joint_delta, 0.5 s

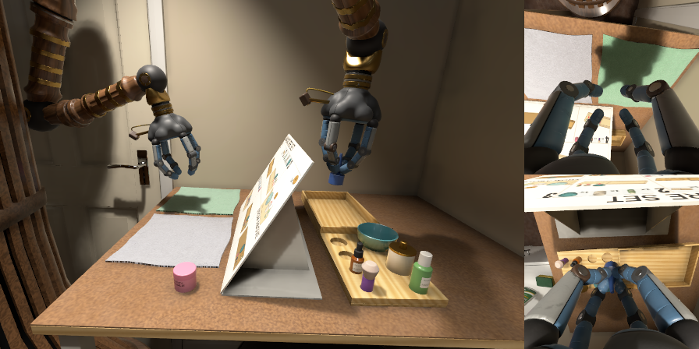R joints 21 82 -108 64 94 -74 10, 794 -119 215, -9 1 -100, 84 54 -7, 9, tips 0 -14 178, 14 0 179, 0 14 179, -14 0 178. L joints -13 -25 -7 137 -8 -96 -31, 393 141 138, 28 -1 -96, -64 74 -19, 52, tips 0 36 179, 36 0 179, 0 -36 179, -35 0 179. Torso joints 665. Base. Camera 505 -675 349, 17 95 -27, 99 -17 4

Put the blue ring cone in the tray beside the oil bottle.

R494424479356490554385491t500517490i471500481m500473483r525500483 L500500500502499498500501t500500500i500500500m500500500r500500500 T499 B500500500
